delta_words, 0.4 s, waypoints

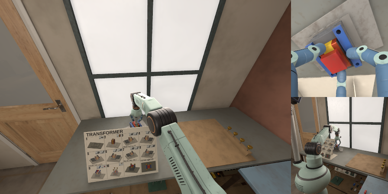R -76 632 600, -3 100 -2, 87 2 -49, 46, tips 0 -34 146, 18 11 143, -29 22 146. Base. Camera 734, 0 53 85, 100 0 0

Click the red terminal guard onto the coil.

R down 2 tipaway 0 open 24t500495500i515508504m485501501 B500500500
